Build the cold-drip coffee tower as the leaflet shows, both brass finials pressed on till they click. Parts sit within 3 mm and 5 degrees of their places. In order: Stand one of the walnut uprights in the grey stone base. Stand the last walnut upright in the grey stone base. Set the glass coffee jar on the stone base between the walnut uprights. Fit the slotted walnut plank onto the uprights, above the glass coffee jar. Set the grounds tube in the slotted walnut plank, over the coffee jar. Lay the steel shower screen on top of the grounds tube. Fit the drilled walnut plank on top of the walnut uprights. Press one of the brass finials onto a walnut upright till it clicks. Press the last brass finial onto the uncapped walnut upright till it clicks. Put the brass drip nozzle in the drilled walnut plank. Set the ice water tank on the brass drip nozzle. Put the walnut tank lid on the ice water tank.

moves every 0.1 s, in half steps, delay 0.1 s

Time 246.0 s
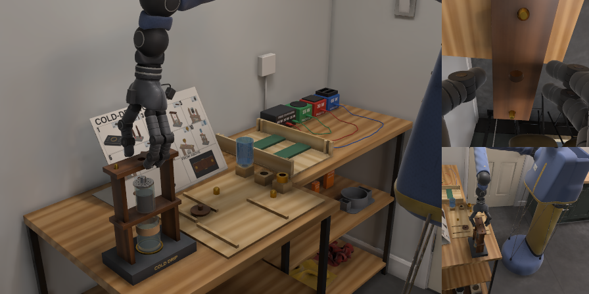C523 R455624530486598485571499430069t500454676i515545678m485545678e554517604

R518442531504496502500
R533450558506496506500
R544470582509498512500
R551498590511496515500e578494572
R553520591511496521500e588504578
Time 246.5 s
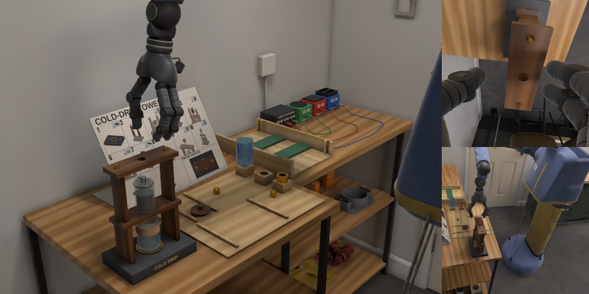C523 R461612542481598489573506432069t500454676i515545678m485545678e565509613

R551532588513496523500e590518577
R548542584513496523500e588530572
R546546580513496521500
R546552580513498513500
R544556580510498505500
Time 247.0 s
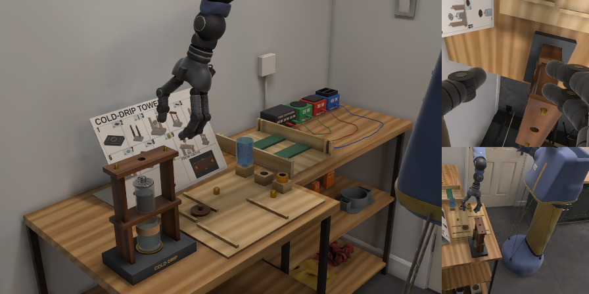C523 R473621567462593499572528437069t500454676i515545678m485545678e588513632

R540560578506496496500
R540562576503496488500e537528524
R538566574501496478500e512520509
R534568570498496470500e494520500
R529572565496496466500e476524491
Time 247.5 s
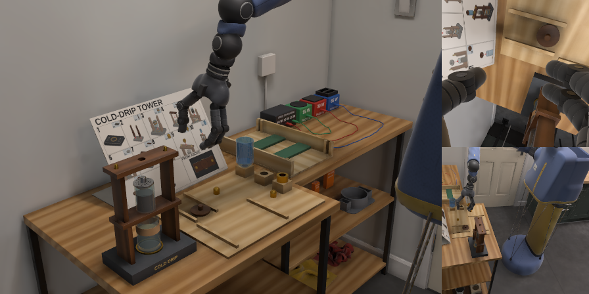C523 R484638589468595502576527440069t500454676i515545678m485545678e599520640

R529576563496498466500
R529582561498498468500
R527584555499496474500
R520588541499496480500
R516586531501496486500e465550484
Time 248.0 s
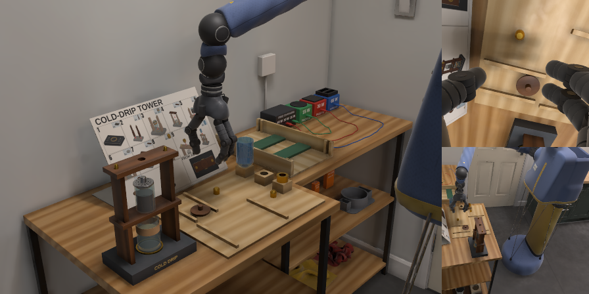C523 R492660606496600497582502443069t500454676i515545678m485545678e591529636

R509570516e473540485
R506550506
R502524498502500500500
hold
R500496496502500500500
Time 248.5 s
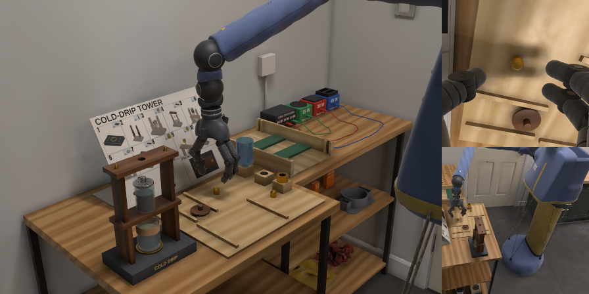C523 R495676611502600497583497444069t500454676i515545678m485545678e586538634

hold
R500498498t500504500i500496500m500496500
R500506498t500512500i500488500m500488500
R502514498m500488500
R502518496t500512500i500488500m500488500
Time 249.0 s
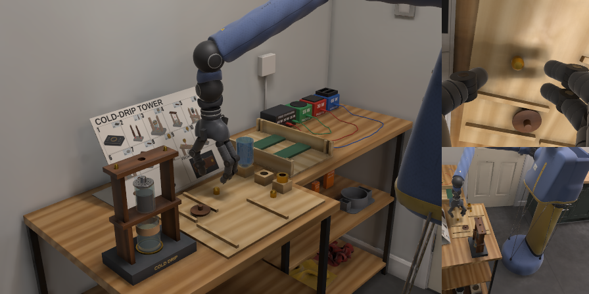C523 R495677610502600498583497444060t500458676i515541678m485541678e585538633

R502520498t500511500i500488500m500488500
R502520498t500502500i500499500m500498500
R502518498t500510497i500493498m500492498
R502518496t500502500i500499500m500499500
R502518496t500509498i500492499m500492499
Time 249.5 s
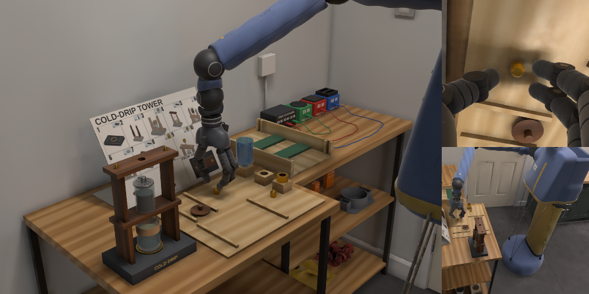C523 R495683611503600498583497444034t500472676i515528677m485527678e585542633

R500522496t500499502i500499501m500499501
R500522498t500502500i500498500m500497500
R500514498t500510497i500492498m500492498
Rt500499501i500500501m500501501
Rm500503501
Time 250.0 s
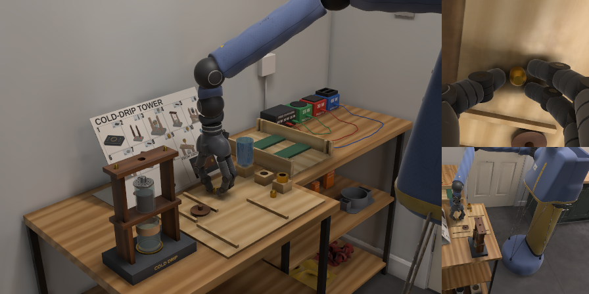C523 R495689610503600498583497444020t500479675i515522677m485521677e584546632

hold
hold
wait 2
R500496500
hold
hold
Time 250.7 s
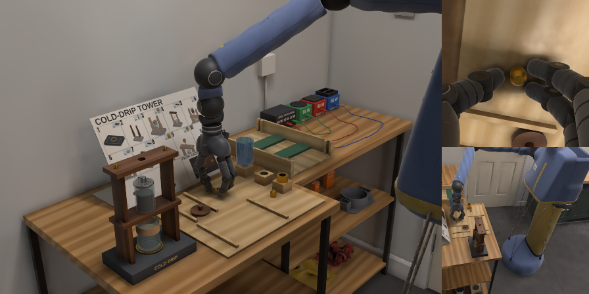C523 R495689611502600498583497444025t500475677i515523678m485523678e584546632

hold
Rt500506500i500494500m500495500
hold
Rt500506500i500494500m500495500
Rt500506500i500494500m500495500
Rt500505500i500494500m500495500
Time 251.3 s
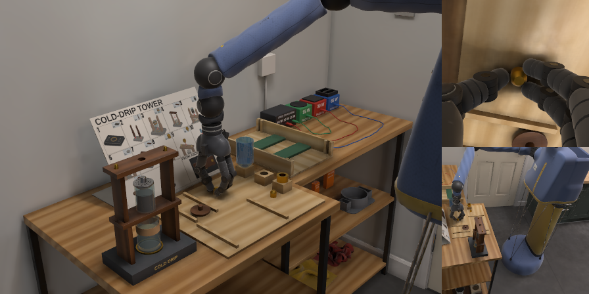C523 R495689611502600498583497444014t500482677i515517678m485518678e584546632

Rt500503500i500494500m500495500
Rt500505498i500496498m500496499
Rt500515493i500490495m500490495
Rt500523488i500483492m500484492
Rt500524487i500481491m500483492
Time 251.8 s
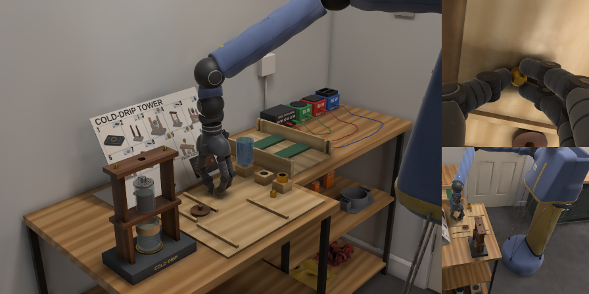C523 R495689611502600498583497444006t500485676i515514678m485514678e584546632

R502486496i500481491
R502468496500498500500t500523489m500483493
R498446492500496500500t500522489
R495430486500494500500
R493420474500490498500e492446496
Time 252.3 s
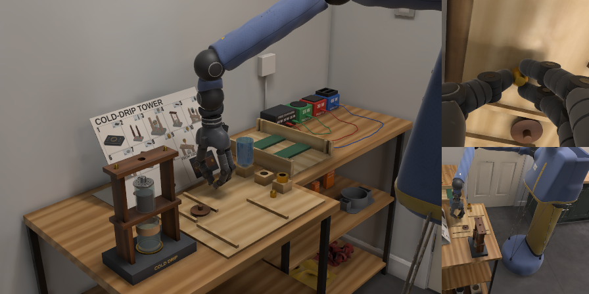C523 R495681610502600498584497446005t500487675i515514678m485514677e585542633

R486410463500486498500
R481408449500484498500
R481412443500484500500
R477414437500482500500
R477420433500482498500
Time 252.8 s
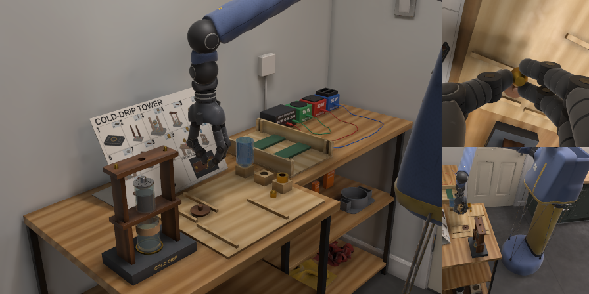C523 R491658598502600499591498458005t500487675i515514678m485514677e583527631

R474422427500482498500e464454468
R474426427500482500500e466450466
R474428425500482500500e466452464
R474432421500480498500e464460462
R472432419500480498500
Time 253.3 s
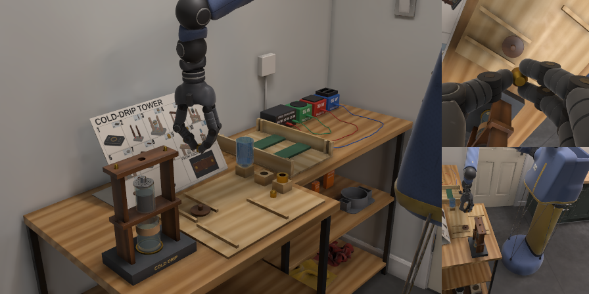C523 R484639580503600500596497474005t500487675i515514678m485514677e575513623

R470434417498482500500
R470436417498482500500
R470440417500482500500e459462448
R468444414500484500500e454436428
R465446412500484500500e454438424
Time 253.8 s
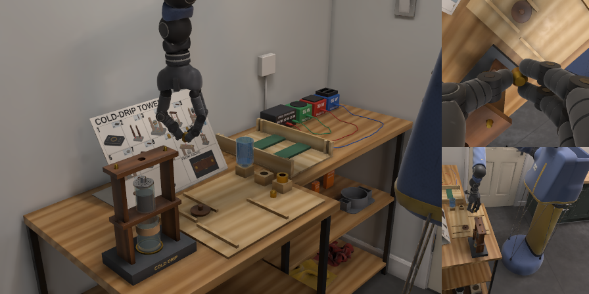C523 R476622558503600500600497491005t500487675i515514678m485514677e565502611

R468452416500484500500e459462434
R468464420498486500500e459484442
R473484437498490500500
R480506465500494500500
R487516487
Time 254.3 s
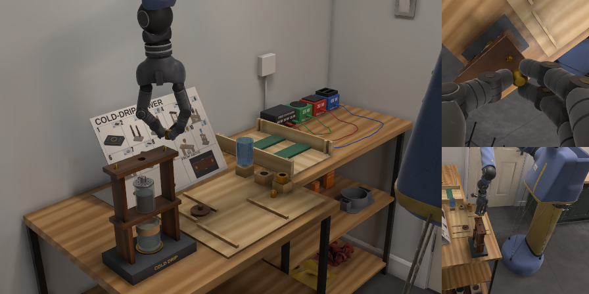C523 R468614539503600500600497503005t500487675i515514678m485514677e555492594

hold
hold
R502496498500498502500
hold
R502498496500500500500
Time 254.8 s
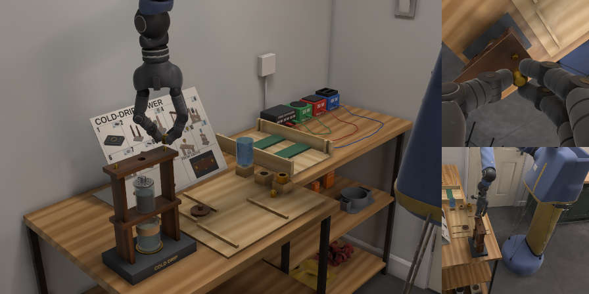C523 R467616538503600500600497504005t500487675i515514678m485514677e553493592

hold
R500500498
R496504506502500496500
R493510516506500492500
R491516514506500492500
R494516508504500494500
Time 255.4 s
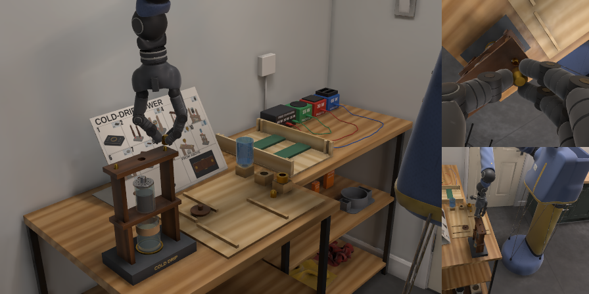C523 R467618540506600501600494504005t500487675i515514678m485514677e551494590

R498514504
R500508500
R502508498
R502510498
R500512498
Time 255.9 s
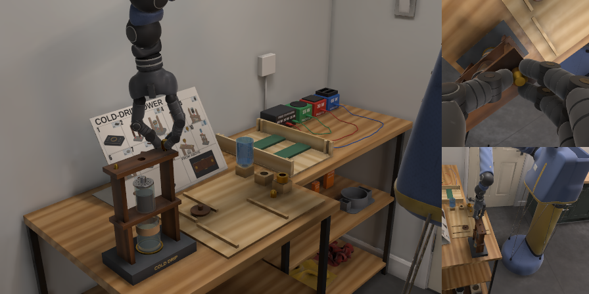C523 R466621542509600503600491504005t500487675i515514678m485514677e549496588

R500510496
R502512496
R502514498
Rt500521491i500480491m500482492
Rt500522490i500481492
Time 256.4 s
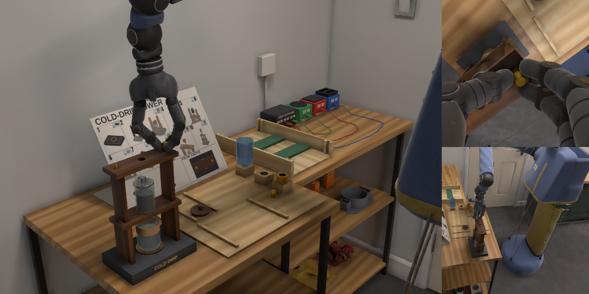C523 R466623542508600503600492504004t500487675i515514678m485514677e549497588

R502508496
R502502496502500498500
R502496496
R502492496
R502490496
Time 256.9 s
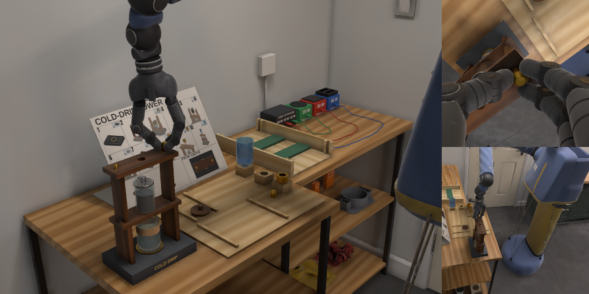C523 R466623542509600503600491504005t500487676i515514678m485514677e548497588

hold
hold
R502496498
hold
R502498498
R502504498
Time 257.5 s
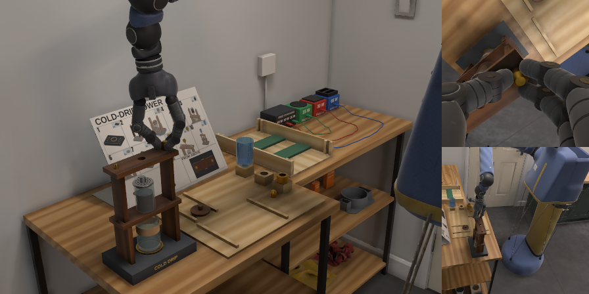C523 R466622542509600503600491504005t500487676i515514678m485514677e549496588

R500506498
R500504498
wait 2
R502502496t500515493i500487495m500489496
R502500496t500504499i500497499m500497499
Rt500499500i500501500m500501500
Rt500498500i500502500m500502500
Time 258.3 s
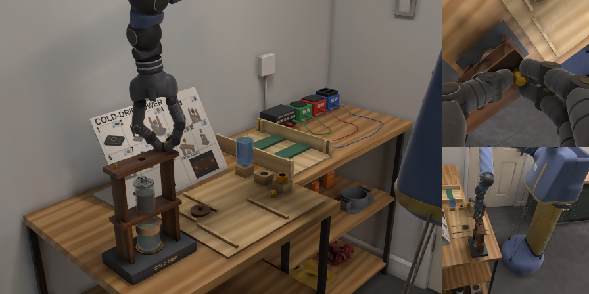C523 R466623542509600503600491504006t500487676i515515678m485515678e548497588

Rt500496500i500503500m500503500
Rt500494500i500505499m500505500
Rt500490501i500507499m500508500
R500498498t500489501m500506500
R500486498t500489502i500502500m500502500
R502472498t500491501
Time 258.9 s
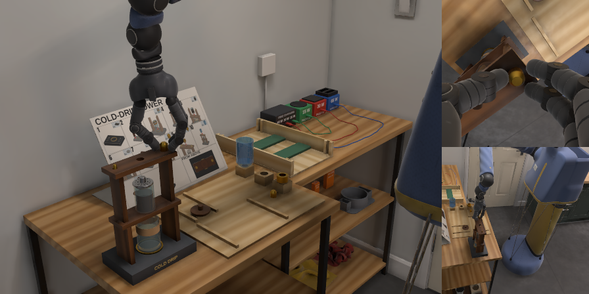C523 R466622542509600503600491504022t500479675i515523678m485523678e548497588

R508462502500504500500t500498501
R519462511500506500500t500503500
R540478530500512502500
R560500547500518502500t500503500e549500566
R573520560500522502500e558512579
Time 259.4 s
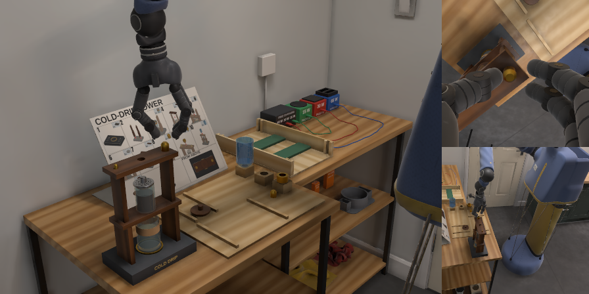C523 R470615545508600503600492499027t500474677i515523678m485523678e554492593

R575532562498524502500e562524583
R575540558498526504500
R573542556500528504500
R571544556500528502500
R573548556498530502500
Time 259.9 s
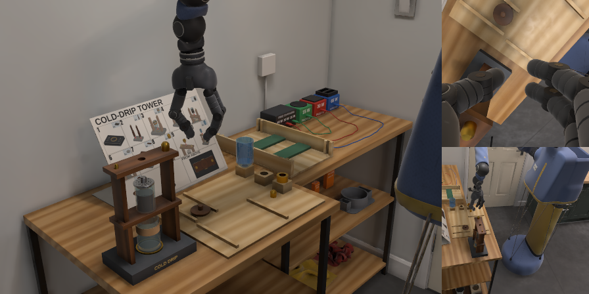C523 R489624562505600501597496476025t500475677i515523678m485523678e571498614

R573552556498530502500e570542567
R571552556498530502500e569542561
R567552553498530502500e569546557
R569554553498530502500e575548556
R567556553498530502500e577546552
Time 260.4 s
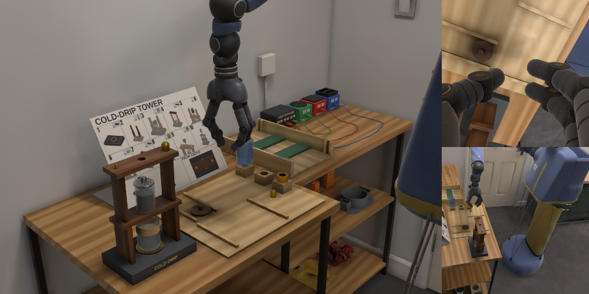C523 R508638578502600498587497450025t500475677i515523678m485523678e590509632

R567558553498530502500e577550548
R565558551498528502500e574550542
R565562551498528502500e578550540
R563566549498528502500e580552538
R558568547498526502500e574554532
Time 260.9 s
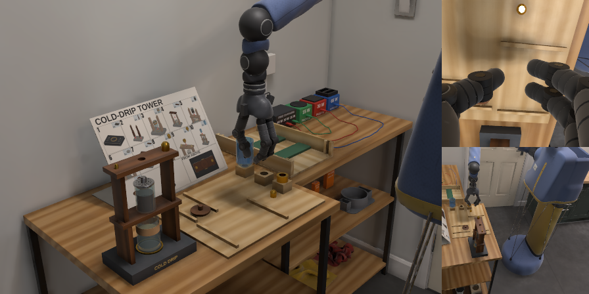C523 R525655593499600495570497429025t500475677i515523678m485523678e610521645

R554570543498522502500e563550525
R546568534498520502500
R529558521500514502500
R514542509500508500500
R506522502500504500500
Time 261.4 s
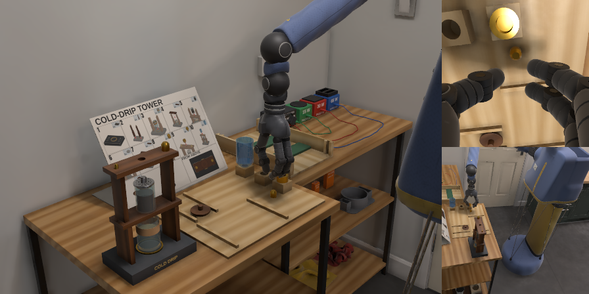C523 R538673603496600494555497417025t500475677i515523678m485523678e625533650

hold
hold
hold
R500514496
R498532494
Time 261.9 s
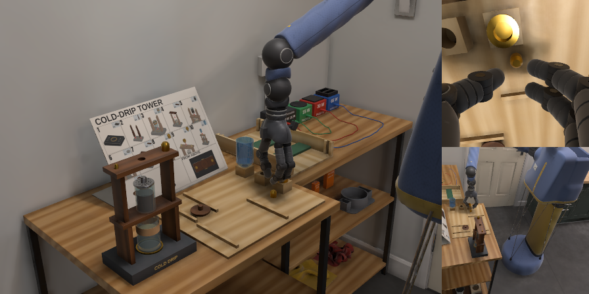C523 R538676604496600493553497416025t500475677i515523678m485523678e626536651

R500544494
R500542498
R502534496
R500524498e494514498
hold
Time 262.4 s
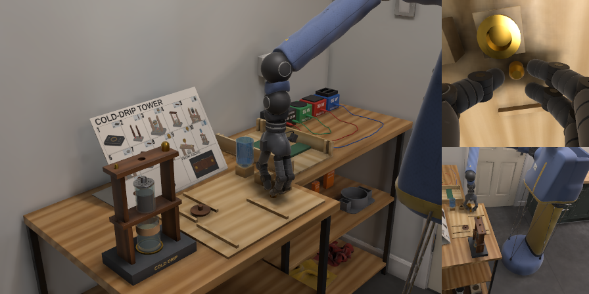C523 R538687604496600493553496416025t500475677i515523678m485523678e624543650

R500500496
hold
hold
Rt500504500i500497500m500497500
Rt500505500i500496500m500496500
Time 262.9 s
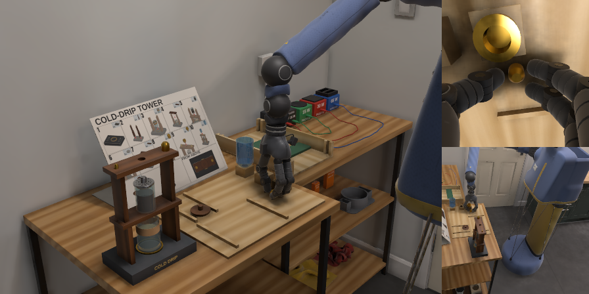C523 R538688603496600493553497416025t500476677i515523678m485523678e623543650

R500498498t500505500i500496500m500496500
Rt500505500i500496500m500496500
Rt500505500i500496500m500496500
Rt500505500i500496500m500496500
Rt500500499i500501500m500496500
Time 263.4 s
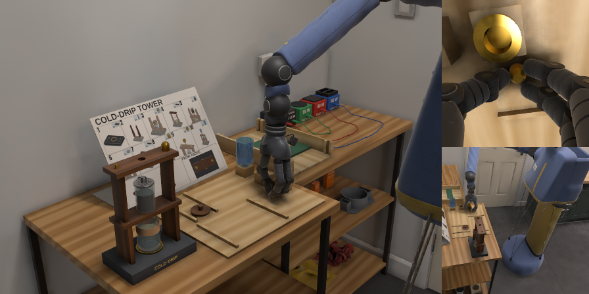C523 R538688603496600493553497416012t500483677i515518678m485517678e623543650

Rm500496501
Rm500496500
Rm500495500
Rt500499501m500494500
Rm500495500
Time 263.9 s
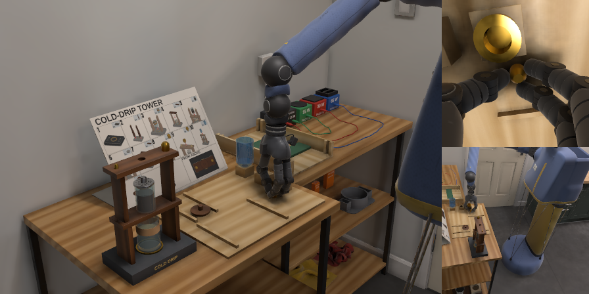C523 R538688603496600493553497416011t500482676i515519678m485511678e623543650

Rt500507498i500494499m500495498
Rt500513495i500490497m500492496
R500494498t500513495i500489497m500492496
R498478498t500513494i500487495m500493496
R492458494t500514493i500483493m500495497
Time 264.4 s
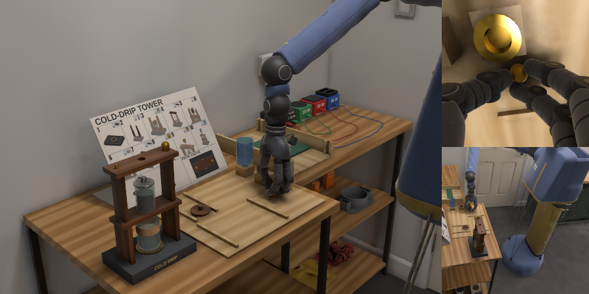C523 R538688603496600493553497416002t500486676i515519678m485502675e623543650

R471440489t500514494m500498499
R449432483500502500500i500481492
R429428478m500499500e449462485
R419428474e435458477
R412430470502502500500
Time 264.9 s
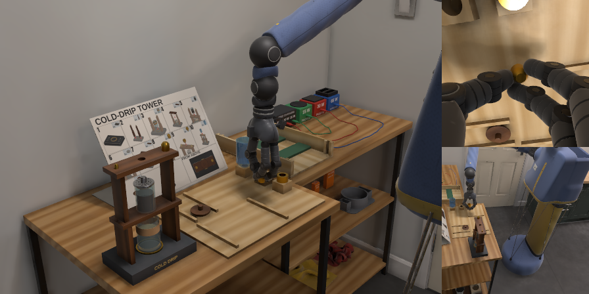C523 R526672600495600493553497415000t500487675i515519678m485501674e617535648

R414436468
R412434466500502500500
R412436464
R412436460500502500500i500480492m500500501e426472460
R414438456e428470458
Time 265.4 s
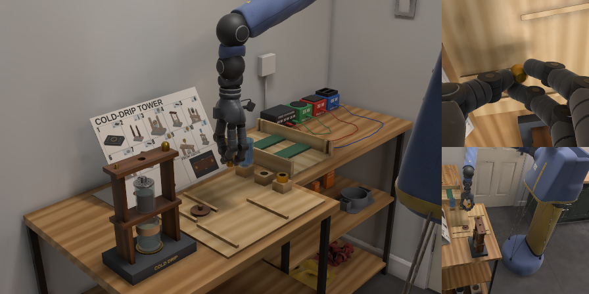C523 R503655592496600494551497414000t500487675i515519678m485501674e599526640

R414438454500502500500e430474456
R415438452500502502500e432476453
R419442448500502502500
R421442444500502500500
R421444442502504500500
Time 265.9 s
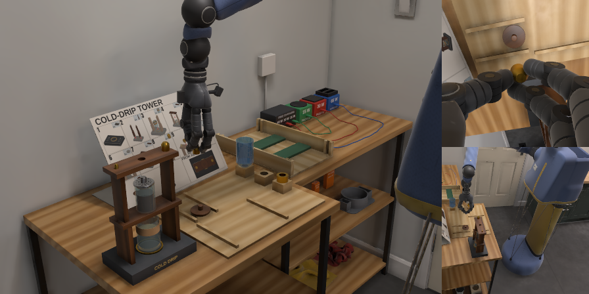C523 R480639579495600493550497413000t500487675i515519678m485501675e580518628

R423444438
R424444432500502502500e435478437
R428446428i500479491m500501501e436474433
R432446425500502500500
R436448421
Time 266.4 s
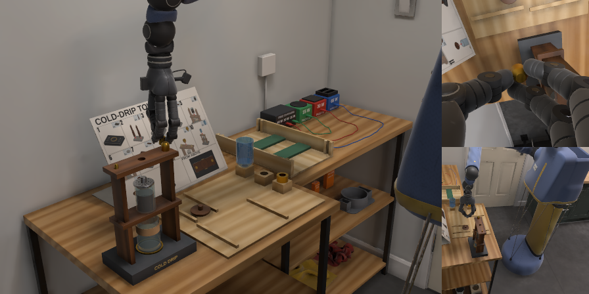C523 R460625562495600494548497412000t500487675i515518678m485501675e563511611

R440452415500502502500e440482425
R441454413500502502500e446460415
R445454409500502502500e445460409
R449458406500502500500e447480413
R455466400500502500500i500479490m500502501e450494416
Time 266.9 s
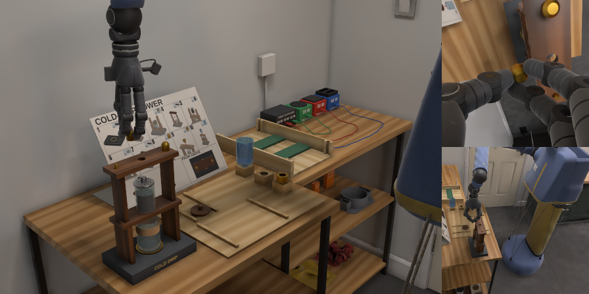C523 R445613539495600494546497411000t500487675i515518678m485501676e548502590

R459476398500502502500
R471494401500502502500
R484512415
R499526448
R511534477
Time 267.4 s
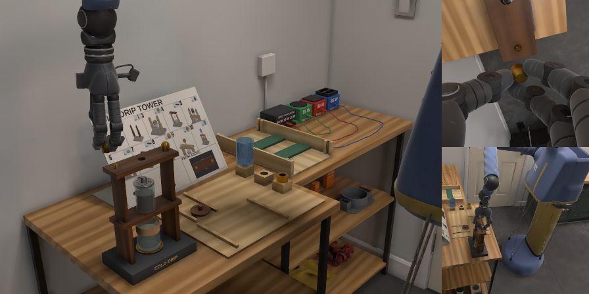C523 R437612515495600494545497411001t500487675i515518678m485501676e537503571

R512522499t500515493i500478490
R508506502t500513494m500503501
hold
hold
hold
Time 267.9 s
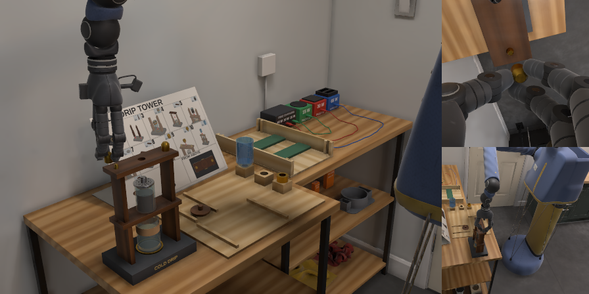C523 R438616514495600494545497411001t500487675i515518678m485502676e536506571

hold
R502498500
hold
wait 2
R509502512496502494500m500503502
R513508523489502489500
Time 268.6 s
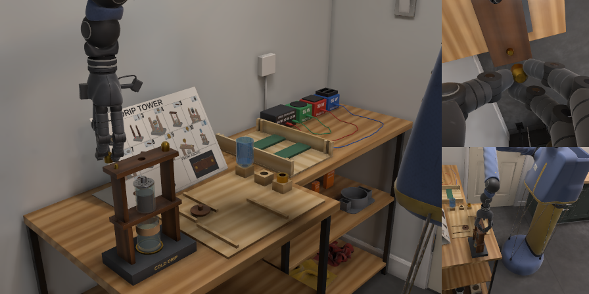C523 R438616514495600493545496411001t500487675i515518678m485502676e536506571

R513514525489500489500
R511516519492500492500
R508512508496500496500
R504508502
R502508498
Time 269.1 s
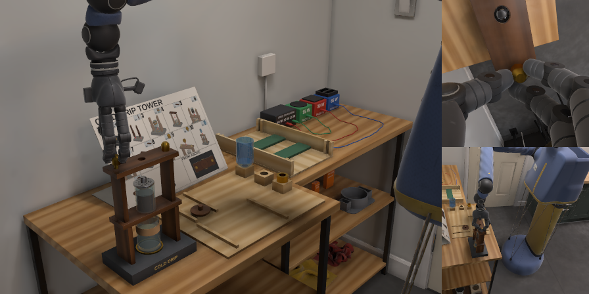C523 R441620519502599486544487411001t500487675i515518678m485502676e537510575

R502510498
R502512498
R502512498
R502508500
R502510498t500515493i500476489m500501501
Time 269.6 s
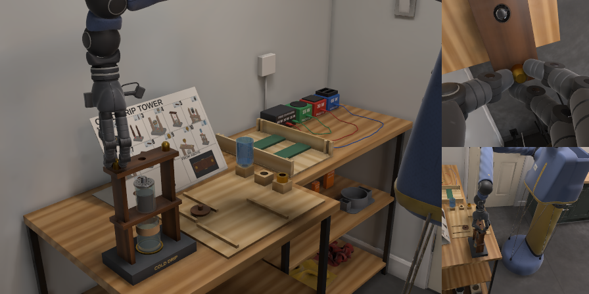C523 R441623519502599487544487411001t500487675i515518678m485502676e537512575

R502510498t500517492i500474488m500499500
R502508498t500519491i500472486m500496498
R502504498
R502498498
R502492498m500498499
R502486496
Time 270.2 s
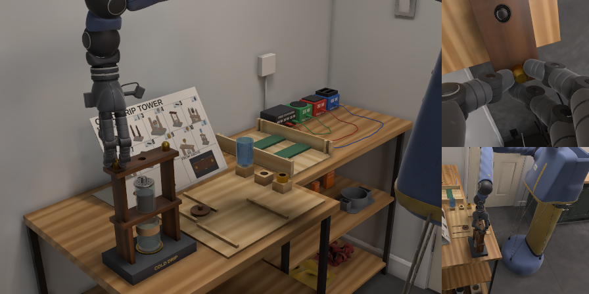C523 R441623520503599487544487411000t500488675i515518677m485502676e536512575

R504486496t500514494i500475489m500503501
R504490498
Rt500517492i500473487m500501500
Rt500519490i500472486m500498499
hold
R502502498t500519491
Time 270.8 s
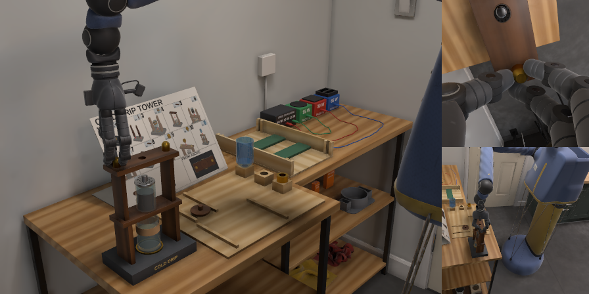C523 R441621519502599487544487411000t500488675i515518677m485502676e537511575

R502506498i500471486m500499500
R502504498
hold
Rt500514494i500475488m500502501
Rt500511495i500477490m500503501
Rt500509496i500482493m500502501
Rt500503499i500494498m500501500e498500494
R502496498t500499500i500501500
